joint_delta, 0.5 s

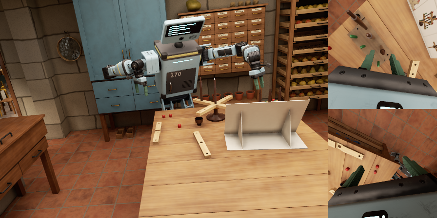R joints 12 88 26 135 99 -102 -65, 313 -394 1027, 0 0 -100, -94 -34 0, 110. L joints 126 38 -105 64 -89 78 -134, 668 353 1020, 23 8 -97, 34 -94 0, 44. Torso joints 438. Base. Camera 2060 -695 1567, -90 23 -36, 29 95 -11

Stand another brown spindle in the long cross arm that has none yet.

R500502499499500502500500 L476494498492491477502500 B500500500
